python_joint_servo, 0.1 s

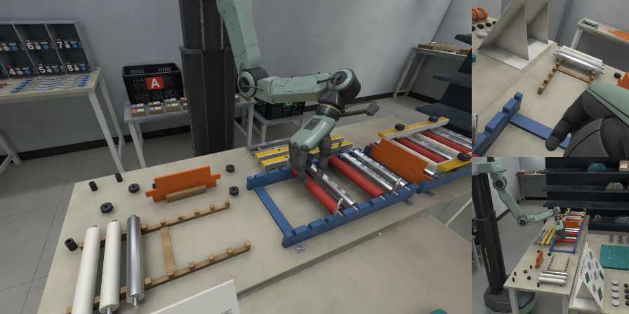R joints -15 18 91 -43 -101 103, 641 -5 100, 32 -4 -95, -6 -100 2, 19, tips 20 30 149, 20 83 150, 8 52 88, -13 48 79. Torso joints 720. Base. Camera 937 -402 487, -71 38 -59, 46 89 2
arm.servo_j([-0.261, 0.306, 1.584, -0.743, -1.761, 1.805])
arm.gripper.move(0.019)
arm.move_thumb(0.020, 0.030, 0.149)
arm.move_index(0.020, 0.083, 0.150)
arm.move_middle(0.008, 0.052, 0.088)
arm.move_ring(-0.013, 0.048, 0.079)
torso.move(0.720)
base.move(0.000, 0.000, 0.000)

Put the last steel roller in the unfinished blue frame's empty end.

arm.servo_j([-0.152, 0.259, 1.634, -0.767, -1.684, 1.713])
arm.move_index(0.020, 0.082, 0.150)
arm.move_middle(0.008, 0.053, 0.090)
